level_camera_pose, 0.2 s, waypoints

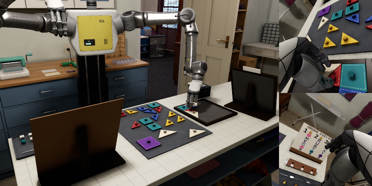R -337 105 1022, 0 100 0, 39 0 -92, 104, tips 9 -10 133, 25 112 135, 7 113 135, -11 113 131. L 310 549 1261, 0 100 -1, 39 1 92, 24, tips 15 -30 134, 26 -71 135, 7 -70 135, -11 -44 69. Base. Camera 1423, 0 35 94, 100 0 0
R416526505500600500539500408104t500500500i500500500m500500500r500500500 L577637565500600499539501592024t500500500i500500500m500500500r500500500 B500500500

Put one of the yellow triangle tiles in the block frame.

L574636561500600500549501587024i500501500r500500502
